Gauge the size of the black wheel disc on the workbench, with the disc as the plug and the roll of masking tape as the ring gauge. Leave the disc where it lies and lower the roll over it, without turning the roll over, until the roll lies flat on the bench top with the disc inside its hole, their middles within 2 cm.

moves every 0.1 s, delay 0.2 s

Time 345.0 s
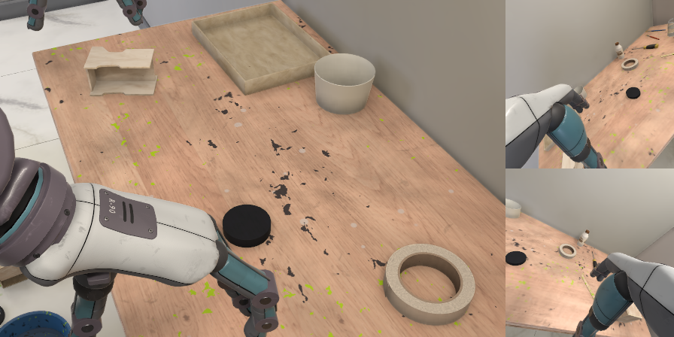C542 R483605319500600499598500517119t521486652i530630654m506630655e417608223 L440601445499600500401499483119t522514652i530370654m506370654e341604508

hold
Rt500498500i500503499m500501500
Rt500490496i500512494m500507496 L500500500
R500500500t499481490i500521487m500512492
Rt502475483i500525481m500523484
Rt501478483i500520482m500523482
Rt501487487i500512487m500516486
Rt497495494m500508492
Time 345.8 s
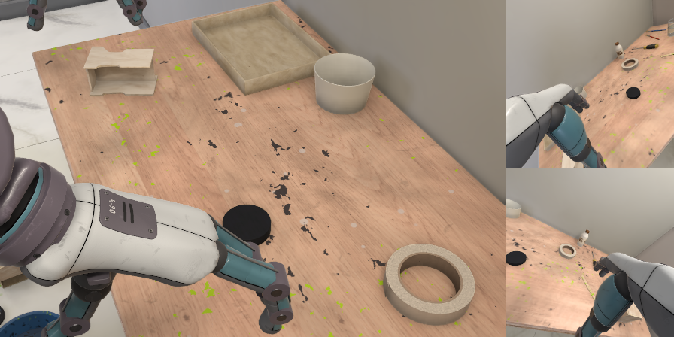C542 R483605319500600499598500517119t522464639i530652639m506648643e417608223 L440601445499600500401499483119t522514652i530370654m506370654e341604508

Rt499498498
Rt500500499i500499500m501500500
R505502504t501504503i500496505m500496505
R514505509500499500500t500507507i500492508m500492508
R526510518t500510510i500490510m500490510
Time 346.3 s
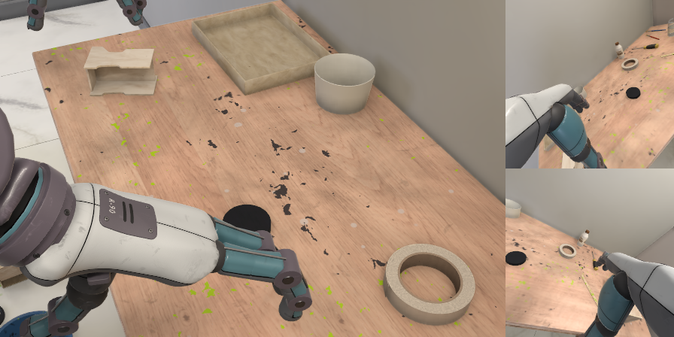C542 R483605319500600499598500517119t521456630i530659631m506659632e417608223 L440601445499600500401499483119t522514652i530370654m506370654e341604508

R536514526500498499500t500511509i500489509m500489509
R542517531500498498500t500511508i500489509m500489509
R544517533501497498500t500509505i500488508m500492505
R544517532501497498500t500506503i500494504m500494504
R544516532501497498500t500504502i500495503m500495503
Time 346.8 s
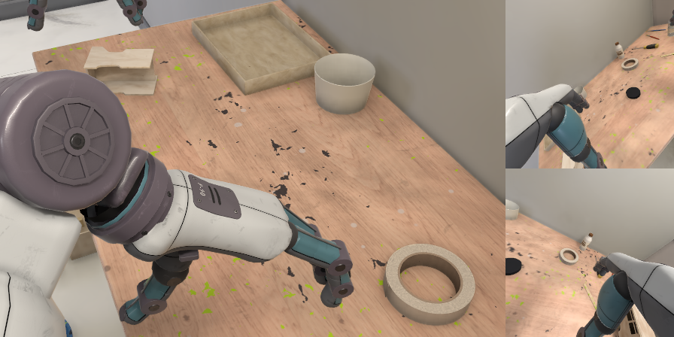C542 R499611330500600499598500520119t521471643i530644645m506644647e423609233 L440601445499600500401499483119t522514652i530370654m506370654e341604507

R545517532t500503501e515505538
R545517532501498497500t500502501i500499500m500499500e514505539
R545518532500498497500t500501499i500494502m500497501e513503540
R544517532500497497500t500496498i500499500m500499500
R544517532501497498500t500501501i500501500m500500501
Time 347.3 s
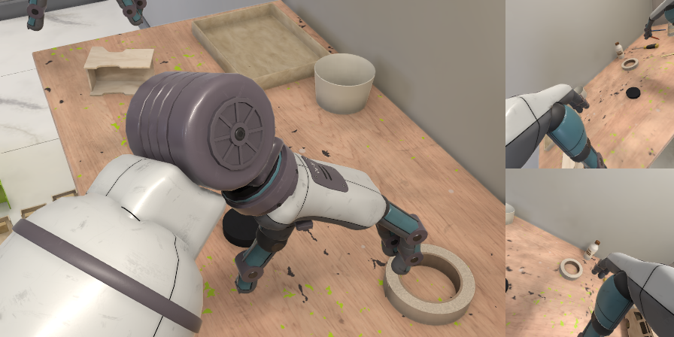C542 R521619346502600500597498524119t521477646i530638649m506638650e432611251 L440601445499600500401499483119t522514652i530370654m506370654e341604507

R544517532501497497500t500508503i500498500m500498500
R544517532501498497500t500519506i500491503m500494501
R544519532501498497500t500500501i500501500m500501500
R543522531501498497500t500494499
R540528530501497497500m500504499
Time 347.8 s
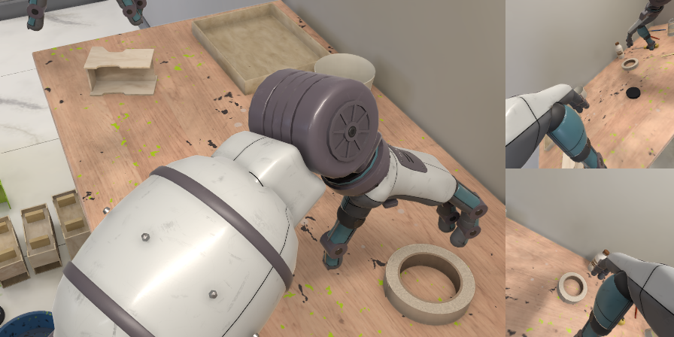C542 R543628362503600501596497529119t521488650i530631651m506634651e438609274 L440601445499600500401499483119t522514652i530370654m506370654e341604508

R533533525e501494546
R525536518500498497500e499498535
R515534509
R507528504501499498500
R502518500
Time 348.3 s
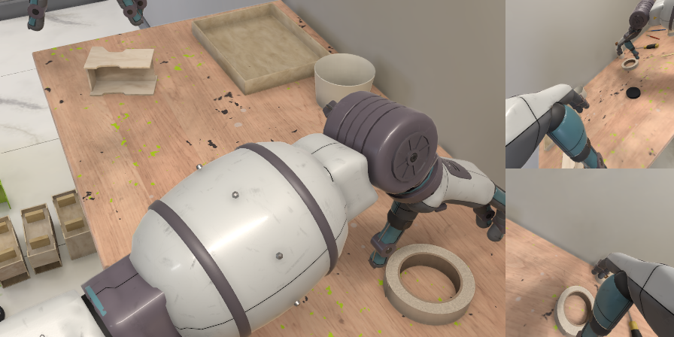C542 R560643374505600502594495533119t521479648i530637649m506638650e439604298 L440601445499600500401499483119t522514652i530370654m506370654e341604507

hold
R500501500500500499500
hold
hold
hold
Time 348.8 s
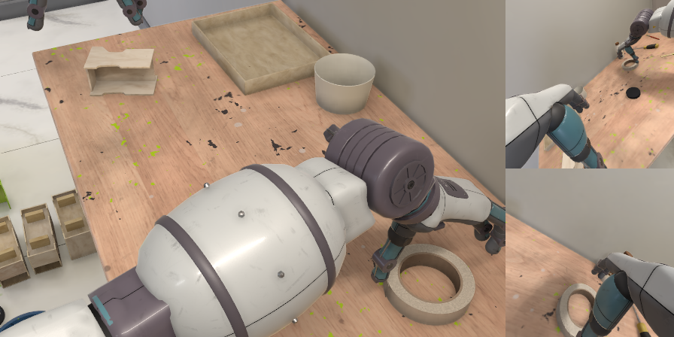C542 R561649375507600502594493533119t521479648i530637649m506638650e439608300 L440601445499600500401499483119t522514652i530370654m506370654e341604508

hold
R501509500
R501517501
R501523501
R501521500
R500516500
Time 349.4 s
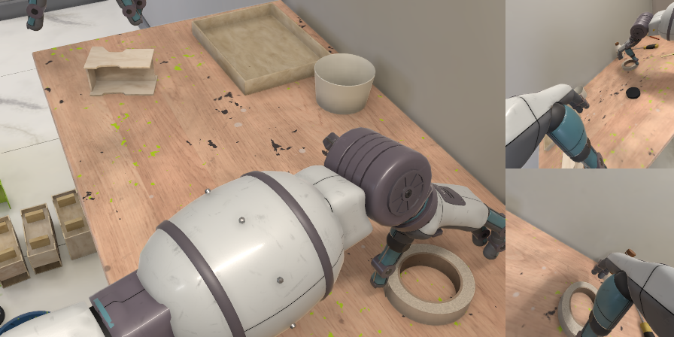C542 R561654375507600502594493533119t521479648i530637649m506638650e438609301 L440601445499600500401499483119t522514652i530370654m506370654e341604508

R500511500
hold
hold
hold
hold
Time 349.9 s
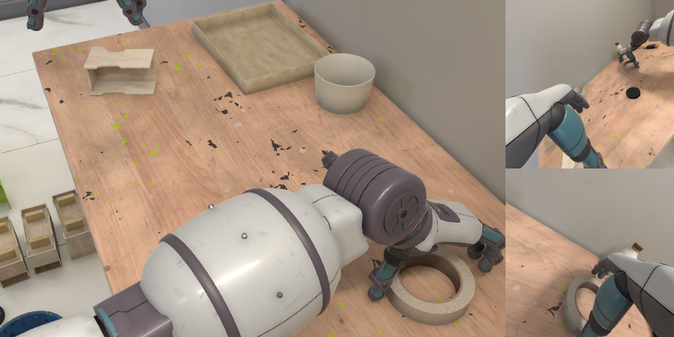C542 R561660375507600502594493533119t521479648i530637649m506638650e438612302 L440601445499600500401499483119t522514652i530370654m506370654e341604508

Ri500485505m500487503
Ri501485504m499485502
Ri501485504m499485502
Ri500485503m499487502
Ri500485502m500489502
Ri500485501m500489501
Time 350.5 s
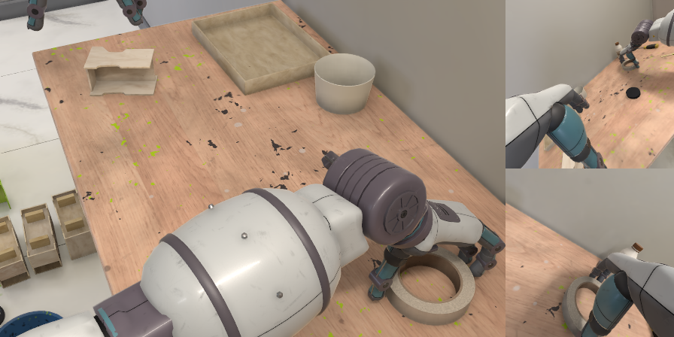C542 R562660375507600502594493533119t521479648i531621654m505622652e438612302 L440601445499600500401499483119t522514652i530370654m506370654e341604508

Ri500485501m500489501
Ri500485500m500489501
Ri499485500m501489501
Ri499486499m501488500
Rm501490500
